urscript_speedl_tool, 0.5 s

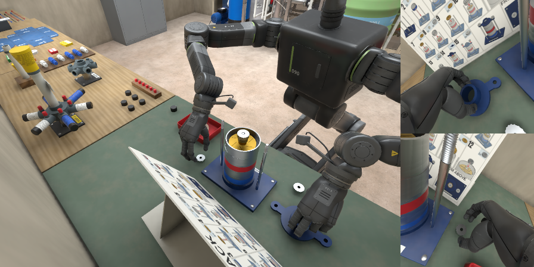R -30 544 477, 12 99 -12, -69 0 -72, 44, tips 15 17 124, 23 76 125, 6 76 125, -10 40 66, -22 39 60. L 232 553 247, 0 100 0, 69 0 72, 42, tips 15 -17 124, 24 -74 125, 6 -73 125, -10 -40 63, -21 -40 57. Camera 583, -3 69 72, 100 5 0

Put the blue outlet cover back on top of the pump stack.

speedl(in_tool([0.000, 0.001, 0.000, 0.00, 0.00, 0.00]), a=5) # right
rq_move(138) # right
set_thumb([0.000, 0.000, 0.000]) # right
set_index([0.000, 0.000, 0.000]) # right
set_middle([0.000, 0.000, 0.000]) # right
set_ring([0.000, 0.000, 0.000]) # right
set_little([0.000, 0.000, 0.000]) # right
speedl(in_tool([0.002, 0.000, -0.118, 0.00, 0.00, 0.00]), a=5) # left
rq_move(183) # left
set_thumb([0.000, 0.000, 0.000]) # left
set_index([-0.001, 0.002, -0.001]) # left
set_middle([0.000, 0.002, 0.000]) # left
set_ring([0.000, -0.001, -0.008]) # left
set_little([-0.001, 0.000, -0.004]) # left
